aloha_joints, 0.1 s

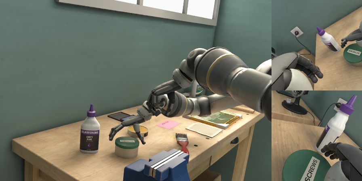R joints 50 43 -40 98 44 -62 43, 650 -197 42, 8 27 -96, 100 -1 8, 81, tips 12 -25 95, 18 103 95, 4 104 97, -11 104 93, -24 100 76. L joints 106 25 -85 104 -114 78 -118, 575 -30 224, 0 0 -100, -94 34 0, 25, tips 13 -20 104, 20 -58 106, 5 -58 106, -8 -33 55, -18 -33 50. Torso joints 264. Camera 775 787 480, -14 -96 -23, -99 12 9
[1.847, 0.438, -1.476, 1.817, -1.982, 1.363, -2.066, 0.31, 0.013, -0.020, 0.104, 0.020, -0.058, 0.106, 0.005, -0.058, 0.106, -0.008, -0.033, 0.055, -0.018, -0.033, 0.050, 0.870, 0.759, -0.705, 1.711, 0.769, -1.088, 0.746, 1.00, 0.012, -0.025, 0.095, 0.018, 0.103, 0.095, 0.004, 0.104, 0.097, -0.011, 0.104, 0.093, -0.024, 0.100, 0.076, 0.264]

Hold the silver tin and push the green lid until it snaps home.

[1.846, 0.436, -1.477, 1.814, -1.982, 1.362, -2.068, 0.30, 0.013, -0.021, 0.104, 0.020, -0.058, 0.106, 0.005, -0.059, 0.105, -0.008, -0.033, 0.055, -0.018, -0.033, 0.050, 0.948, 0.724, -0.771, 1.703, 0.714, -1.211, 0.706, 1.00, 0.012, -0.025, 0.095, 0.018, 0.102, 0.096, 0.004, 0.103, 0.097, -0.010, 0.104, 0.093, -0.024, 0.100, 0.076, 0.264]
